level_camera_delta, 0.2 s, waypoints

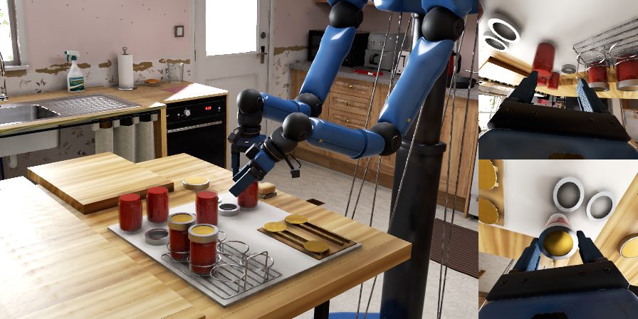R 35 557 1619, 0 100 0, -93 0 37, 70. L 2 517 1415, -68 73 7, -10 0 -100, 77. Base. Camera 669, 0 30 95, 100 -1 0

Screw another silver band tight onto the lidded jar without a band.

R500503500500507500513 L500501500 B500500500
